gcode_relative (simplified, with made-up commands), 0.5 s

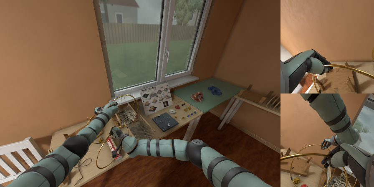R 475 186 1031, 33 59 -74, 72 35 60, 0, tips 11 50 98, 17 35 102, 4 33 102. L 652 320 1032, 31 27 -91, -17 -93 -33, 0, tips 10 -43 102, 18 -40 104, 3 -44 106. Base. Head 0 32. Camera 87 1 1580, 84 0 -54, 0 -100 0

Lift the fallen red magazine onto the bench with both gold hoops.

T2 G91 G1 X5.7 Y4.4 Z-0.2 A1.0 B-0.8 C-1.7 S0.0
